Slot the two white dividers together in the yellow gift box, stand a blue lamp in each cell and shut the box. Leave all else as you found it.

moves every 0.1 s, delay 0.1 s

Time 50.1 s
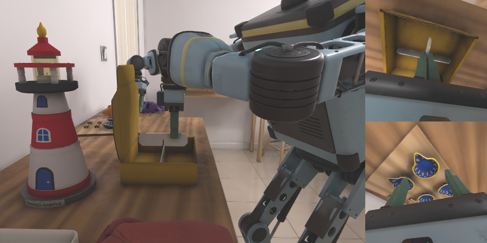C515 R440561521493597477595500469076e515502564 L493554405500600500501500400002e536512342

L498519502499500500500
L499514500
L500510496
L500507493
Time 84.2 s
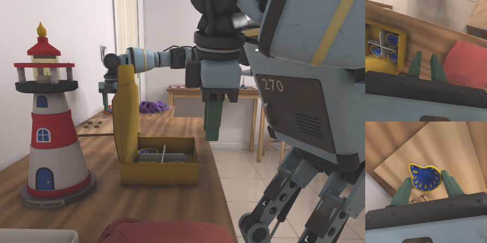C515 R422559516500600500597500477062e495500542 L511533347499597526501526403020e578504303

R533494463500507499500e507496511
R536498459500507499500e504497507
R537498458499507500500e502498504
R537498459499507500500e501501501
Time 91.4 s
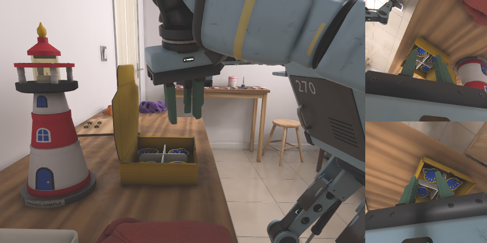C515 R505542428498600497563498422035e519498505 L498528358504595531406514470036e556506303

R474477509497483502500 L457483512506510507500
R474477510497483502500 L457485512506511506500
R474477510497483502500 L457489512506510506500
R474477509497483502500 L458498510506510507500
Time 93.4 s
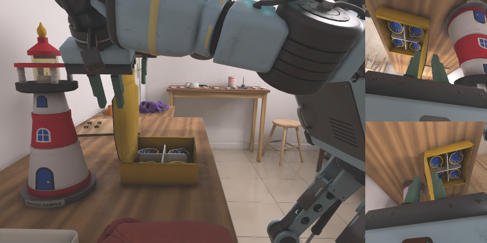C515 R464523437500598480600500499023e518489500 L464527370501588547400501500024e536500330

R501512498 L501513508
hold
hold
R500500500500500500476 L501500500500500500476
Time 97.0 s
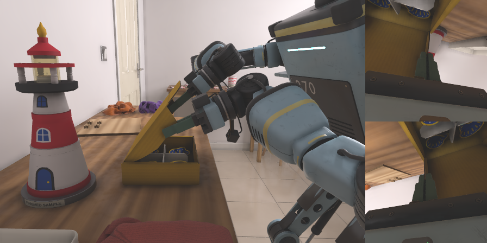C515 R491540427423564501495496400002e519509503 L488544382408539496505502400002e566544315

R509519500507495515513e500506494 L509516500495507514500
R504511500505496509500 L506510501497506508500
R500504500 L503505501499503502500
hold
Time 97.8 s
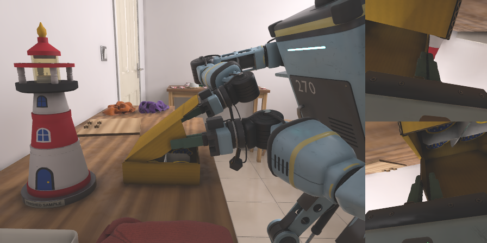C515 R497547427411547500501502400015e520512500 L492550381402518502498498400002e576547310

R521492500501499495500e496486492
R509492505503495494500e496478509
R497492511506490492500e501479525
R491492514508487491500e504479536
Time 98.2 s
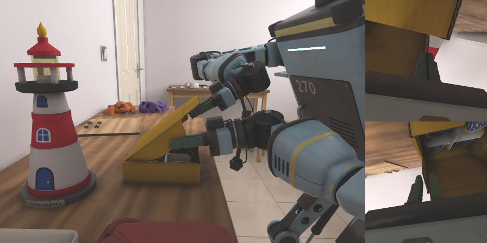C515 R504543429416554497507505400015e519505503 L492550382402518502497498400002e576547310

R490492514508486492500e507479537
R491492513507486492500e509480536
R491492513507486491500
R491492511508486492500
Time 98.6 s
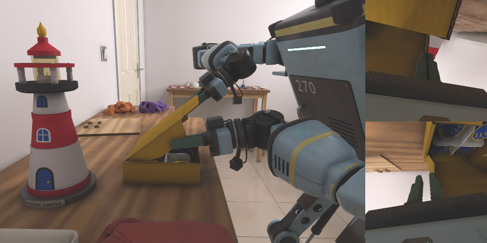C515 R500539435426566487529515405015e523496518 L492550382402518502497498400002e576547310

R490492508508486492500
R490492503508486492500
R489492498508486493500
R488492495508486494500
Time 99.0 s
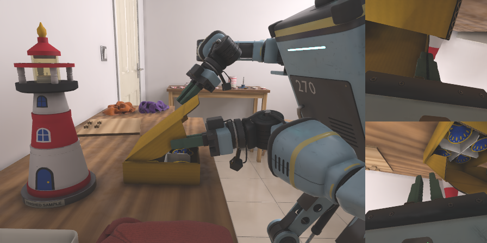C515 R496536437438576481551521416015e526490525 L492550382402518502497498400002e576547310

R489492494508486494500
R489492493508486493500e498486493
R489492493509486493500e497486491
R490492491509486493500e496488489
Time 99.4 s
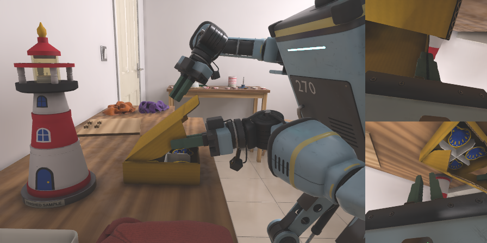C515 R492533435448583479567524430015e525486524 L492550382402518502497498400002e576548310

R492492488508486493529e495488485
R496495481508486493500e492492477
R500495474508486493500e490493469
R504496468508486492500
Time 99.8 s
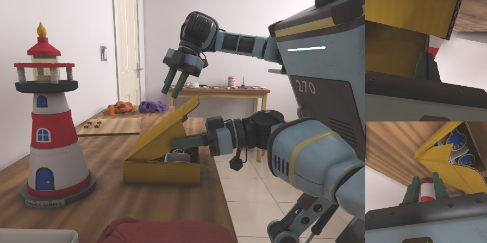C515 R489529428464591481584524452042e522481512 L492550382402518502498498400002e576547310

R506497464509487492500
R507498462509487492500
R507498462508487492500
R507498462508487492500
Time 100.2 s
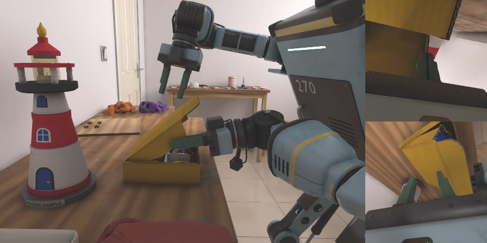C515 R491528412479597488595518473044e518479492 L492550382402518502497498400002e576547310

R507497462508487492500
R506497463508487492500e506495446
R506497466508487493500
R504498479505492496500
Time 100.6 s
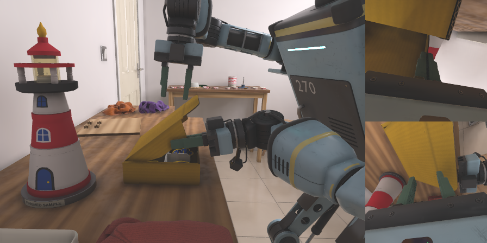C515 R494527398491600496599509492044e519478474 L492550382402518502498498400002e576547310

R501499493
L499501500
hold
hold
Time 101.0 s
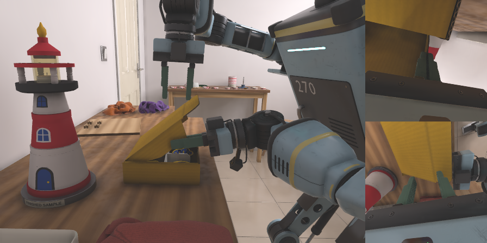C515 R495526392495600500600505499044e521478466 L492550382402518502498498400002e576548310

hold
hold
R499500500
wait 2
R509508502500501501500
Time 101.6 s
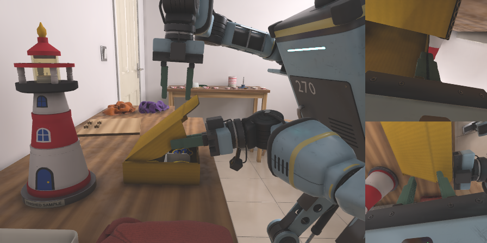C515 R495526392495600500600505499044e521478466 L492550382402518502498498400002e576548310

R518515504500502501500
R517519503
R511519501
R506521500
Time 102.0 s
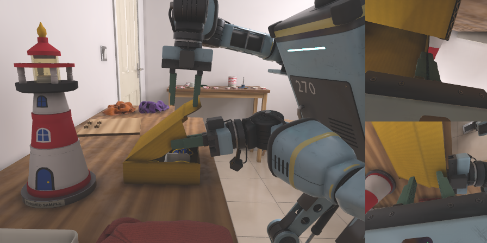C515 R500531393493600500600507497043e520480469 L492551382402518502497498400002e576548310

R501521500
R495519500
R490517501
R487515501
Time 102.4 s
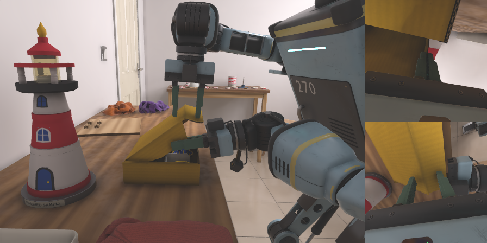C515 R500538393494600500600506497044e519485469 L492551382402518502497498400002e576548310

R487513501501500501503e501502498
R496506501e501499501
R505499501e500498502
R509493500e500496503
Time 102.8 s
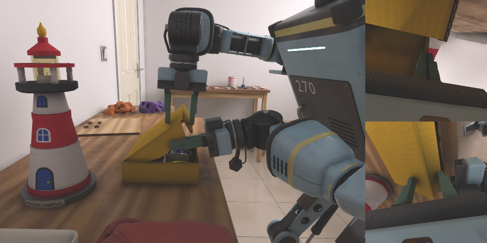C515 R498541393494600500600506498048e519485468 L492551381402519501498498400002e576547310

R510491500500500500500e500494502 L500499500500500500516
R506494500 L500499500
hold
hold
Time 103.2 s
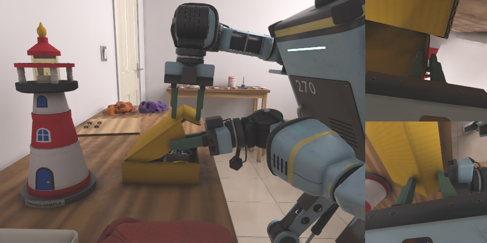C515 R501538393494600500600506497047e520483469 L492550381402519502498498400018e576547310

L502500500
L515498500
L528495499
L533494498e513501492
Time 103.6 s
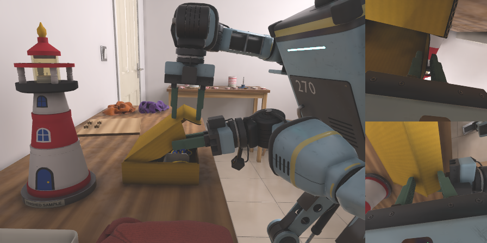C515 R501538393494600500600506497048e520483469 L496550382402519502498498400018e579548309

L530495497501500499500e511498492
L511503491502502493500
L491512484504503487500
L481516480505504484500
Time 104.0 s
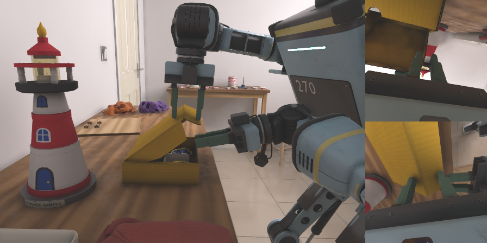C515 R501538393494600500600506497048e520483469 L505550379404526504496500400018e582544303

L480516480505504483500
L477514483505504483500
L474512486505504483500
R501502500500500503500 L471511488505504483500e484478495
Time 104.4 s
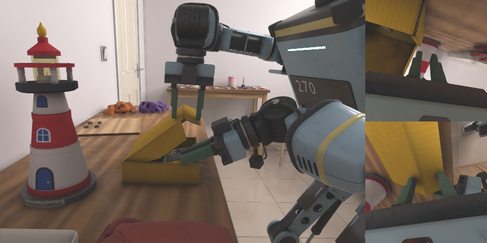C515 R501538393494600500600506497048e520483469 L497556371412546511492509401018e581536298

R502504500500500506500 L468509491506504483500e480480500
R505508500500500510500 L465508493506503483500e476484506
R506510499500500514500 L463507495505503483500e472487511
R507512499501500515500 L463507497505503483500e469488515
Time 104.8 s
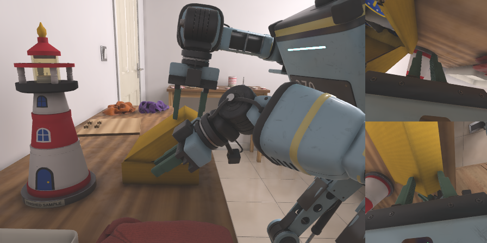C515 R502540393485599500599515497047e519482470 L482560367427565521490520402018e573528298

R507512500501500515500 L464506499505503484500
R506512500500500515500 L466506502505503484500
R506511499500500514500 L469505506504503484500
R504508499501500509500 L473505512504503485500
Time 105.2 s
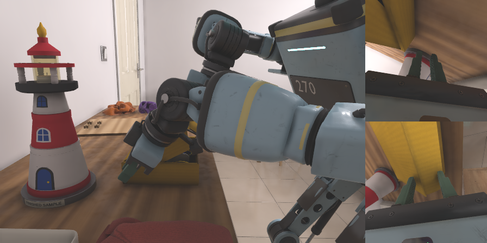C515 R506546393460592501592540498047e520480468 L465563367449581531492531405018e555522310

R501504500501500504500 L478505518504503486500
L486505527504502488500
L492504537503502489500
L498504545503502489500
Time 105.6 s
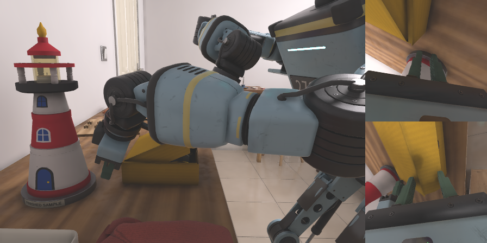C515 R507547393455589501589545498047e521480467 L457564375466586538494538408018e545521322

L503503547503501490500
L508503533501501494500
L511501516500501497500e499499502
L513501505
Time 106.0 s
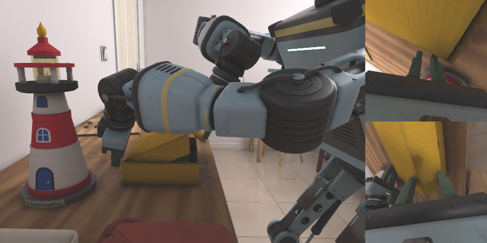C515 R507547393455589501589545498047e520480467 L458566393480589542497542409018e538520336

L513500500
L510500500501500500500
hold
hold
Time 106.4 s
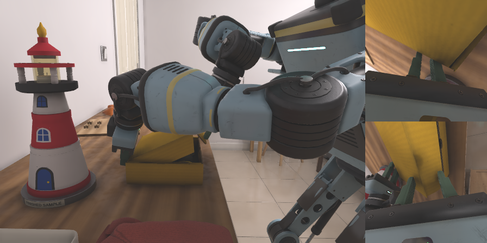C515 R507547393455589501589545498048e520480467 L463566394480589542497542409018e540521332

hold
R498504500500500501496
R497507501
R493508501
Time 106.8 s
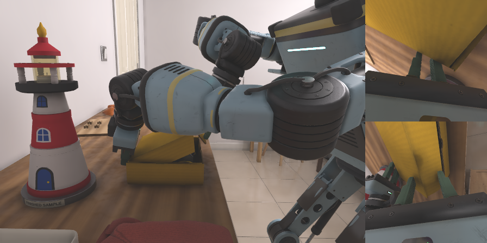C515 R507548393455589501589545498045e520481467 L463566394480589542497542410018e540521332

R487508501500500500500
R485507501
R487506501
R491510501500500500500
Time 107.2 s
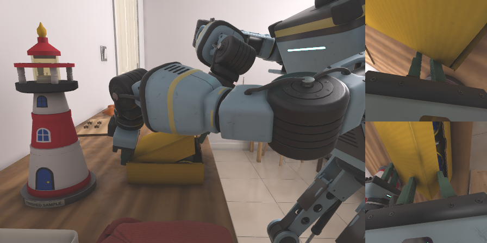C515 R503550393455589501589545499044e520483467 L463566394480589542497543410018e540521332

R495513501500500499500e499506501
R500514501500500496500e499507502
R504513501500500492500e499508502
R506510501500501489500e499507502
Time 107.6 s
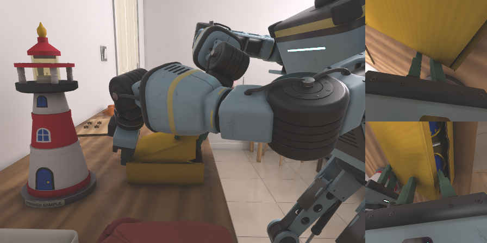C515 R502554393458591501591542499045e520485468 L463566394480589542497543410018e540521332

R507508501500501487500
R505506500500500490500
R503503500500500495538
R502503500500500497500
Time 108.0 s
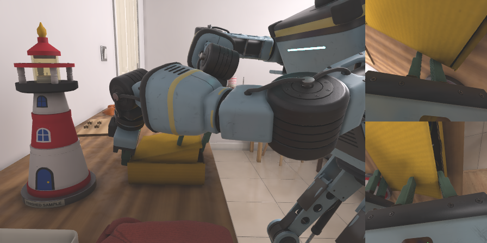C515 R504557393472596501596528498047e519488469 L463566394480589542497543410018e540521332

R502503500
hold
hold
hold
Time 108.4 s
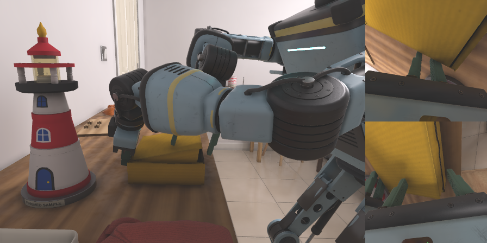C515 R505558393474597501597526498084e519489469 L463566394480589542498543410018e540521332

hold
hold
hold
R500506500 L491496494
R501513500 L483492486
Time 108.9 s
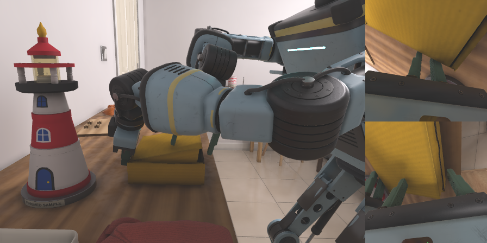C515 R505558393474597501597526498084e519489469 L463566394480589542498543410018e540521333

R500515500 L485486475
R500515500 L493481464
R500513500 L498477456
R500510500 L500478458
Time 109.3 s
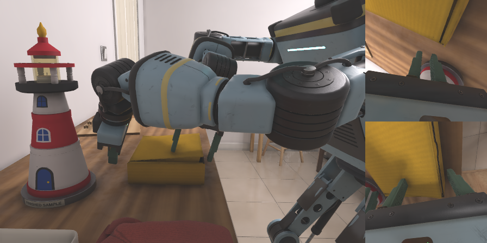C515 R505564393474596501596526498084e519493468 L458559381481588542498543410018e540516328

R499506500 L500486474
L500496491
hold
hold
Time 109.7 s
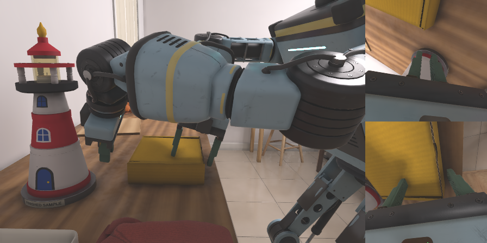C515 R505565393474596501596526498084e519493468 L458554372480588543497543410018e541514325

hold
hold
L499501501
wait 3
R500503500
R500505500
hold
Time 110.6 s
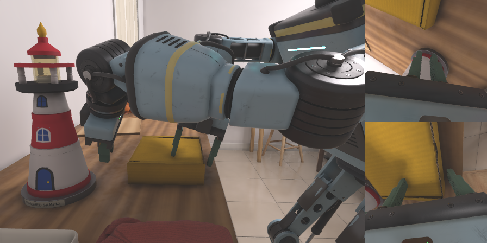C515 R505565393473596501596527498084e519493468 L458554372480588542498543410018e541514325

hold
R503489500 L512489486500500500540e510495480
R506473501 L525476472500500500540
R512464503 L531469465500500500540
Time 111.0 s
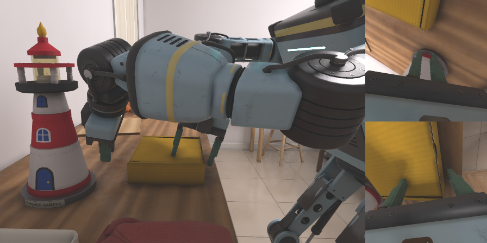C515 R505564393473596501596527498084e519493468 L460552370481589542497543410020e543514322

R519468507e500477508 L532470466500500500540
R525471512e500478511 L530470467500500500535
R530472515e500481513 L528472470500500499500
R532473516e501481512 L518483481
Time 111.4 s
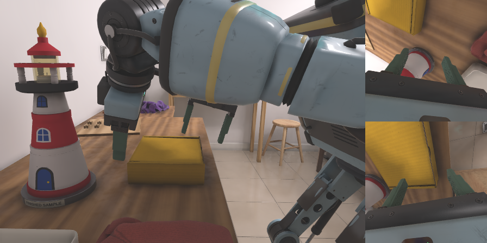C515 R513549396474597501597526498084e519483472 L473539355480588542498542409078e554510306

R531476515500500500500
R519486510 L500500500
hold
R500500500
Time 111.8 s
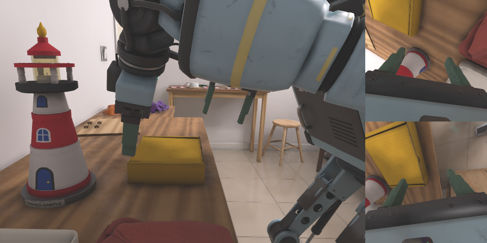C515 R525540403473596500596527498084e519476476 L478535351480589542498542409084e558508302

hold
hold
hold
hold
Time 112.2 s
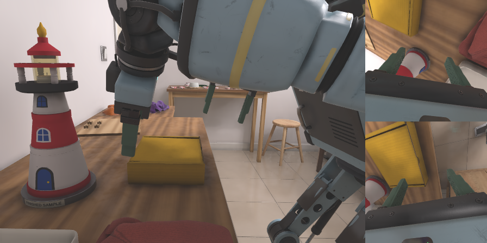C515 R525540402474597501596526498084e519476476 L478535350480589542498542409084e558508302

hold
hold
hold
hold
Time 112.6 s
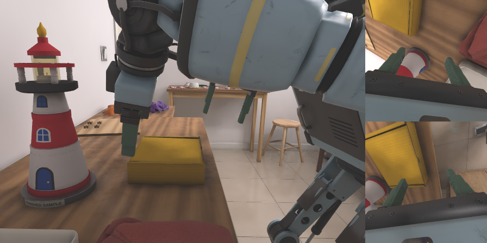C515 R525540402474597501597526498084e519476476 L478535350480589542498542409084e558508302

hold
hold
hold
hold
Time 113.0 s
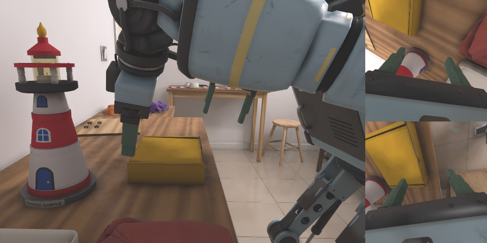C515 R525540403474597501597526498084e519476476 L478535350480589542498542409084e558508302

done
